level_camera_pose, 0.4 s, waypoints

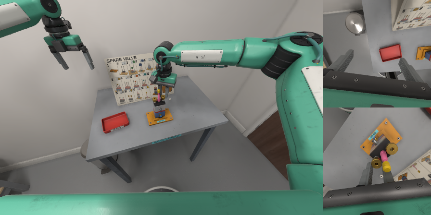R 11 364 441, 0 100 0, -95 0 30, 22. L -384 228 483, 0 100 0, 100 0 2, 110. Camera 530, 0 72 69, 100 0 0
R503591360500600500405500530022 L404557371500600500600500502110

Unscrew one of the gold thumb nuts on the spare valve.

R503591360500600500411500546037 L404557371500600500600500501110
